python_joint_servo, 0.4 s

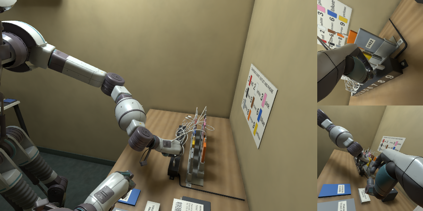R joints -5 80 -5 107 -28 32 103, 542 -389 207, 20 51 -84, 66 56 49, 8, tips 24 38 133, 26 79 135, 8 54 93. L joints 75 9 -94 78 5 -86 66, 778 -72 73, 28 49 -82, -96 15 -24, 0, tips 19 -50 153, 24 -71 156, 9 -56 78. Torso joints 542. Base. Camera 610 -799 718, 10 89 -44, 99 -10 2
right.servo_j([-0.082, 1.401, -0.094, 1.872, -0.487, 0.560, 1.804])
right.gripper.move(0.008)
right.move_thumb(0.024, 0.038, 0.133)
right.move_index(0.026, 0.079, 0.135)
right.move_middle(0.008, 0.054, 0.093)
left.servo_j([1.313, 0.164, -1.633, 1.370, 0.092, -1.505, 1.147])
left.gripper.move(0.000)
left.move_thumb(0.019, -0.050, 0.153)
left.move_index(0.024, -0.071, 0.156)
left.move_middle(0.009, -0.056, 0.078)
torso.move(0.542)
base.move(0.000, 0.000, 0.000)

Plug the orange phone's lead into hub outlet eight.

right.servo_j([-0.074, 1.401, -0.098, 1.871, -0.489, 0.561, 1.808])
right.move_thumb(0.024, 0.037, 0.133)
left.servo_j([1.295, 0.152, -1.640, 1.349, 0.050, -1.514, 1.192])
left.move_thumb(0.024, -0.070, 0.145)
left.move_index(0.028, -0.047, 0.146)
